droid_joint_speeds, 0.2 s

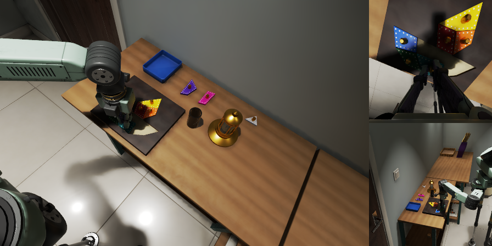R joints -65 107 80 133 71 86 -73, 562 -30 46, 0 0 -100, 6 -100 0, 10. Torso joints 558. Base. Camera 304 -237 603, 48 2 -88, 23 -97 10

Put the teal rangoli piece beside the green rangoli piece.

[-0.01, -0.02, 0.04, 0.02, 0.04, -0.02, 0.00, 0.95, 0.000, 0.000, 0.000, 0.00]
